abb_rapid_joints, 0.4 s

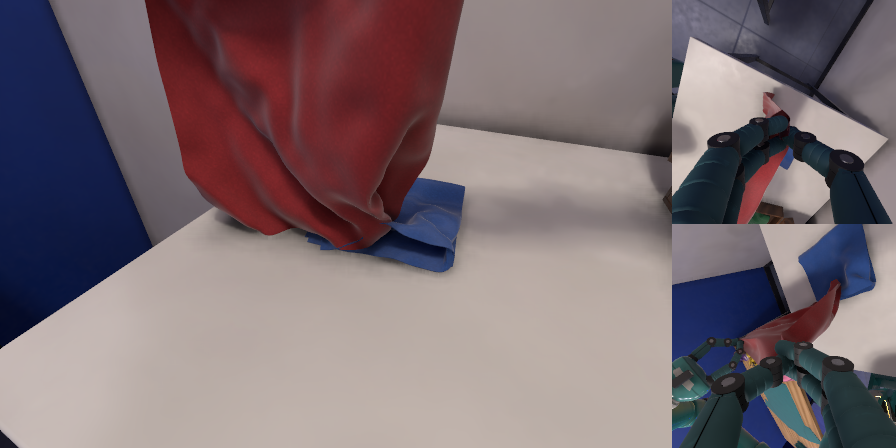R joints 127 57 -105 110 148 -32 157, 406 59 264, 1 70 -71, -31 -67 -67, 0, tips 0 3 142, 12 0 146, -12 3 148. L joints 75 83 -41 119 103 -99 -101, 391 286 225, 10 -5 -99, 91 41 7, 0, tips 0 6 146, 12 -4 146, -12 -4 147. Torso joints 481. Base. Head 26 35. Camera 187 38 193, 73 36 -58, 44 -90 0
T_ROB_R: MoveAbsJ [127.2,56.7,-104.7,109.7,147.7,-31.5,156.9], vmax, fine, tool0;
T_ROB_R: g_MoveTo 0.0;
T_ROB_R: Set_thumb [0.0,2.5,142.3];
T_ROB_R: Set_index [11.5,-0.4,145.7];
T_ROB_R: Set_middle [-11.5,3.0,147.7];
T_ROB_L: MoveAbsJ [74.9,83.5,-40.8,118.5,102.7,-99.5,-100.6], vmax, fine, tool0;
T_ROB_L: g_MoveTo 0.0;
T_ROB_L: Set_thumb [0.0,6.5,145.8];
T_ROB_L: Set_index [11.5,-4.5,146.2];
T_ROB_L: Set_middle [-11.5,-4.2,147.4];
Set_torso [481.1];
Set_base [0.0,0.0,0.0];
Set_head [25.8,35.4];

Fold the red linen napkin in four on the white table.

T_ROB_R: MoveAbsJ [128.7,58.5,-104.9,111.1,148.2,-32.5,158.4], vmax, fine, tool0;
T_ROB_R: Set_thumb [0.0,19.2,131.7];
T_ROB_R: Set_index [11.5,-16.3,136.3];
T_ROB_R: Set_middle [-11.5,-17.4,136.1];
T_ROB_L: MoveAbsJ [75.7,83.2,-39.6,114.8,103.5,-101.4,-111.8], vmax, fine, tool0;
T_ROB_L: Set_thumb [0.0,-5.9,139.7];
T_ROB_L: Set_index [11.5,3.6,142.3];
T_ROB_L: Set_middle [-11.5,7.2,142.2];
Set_base [-0.1,0.0,0.0];
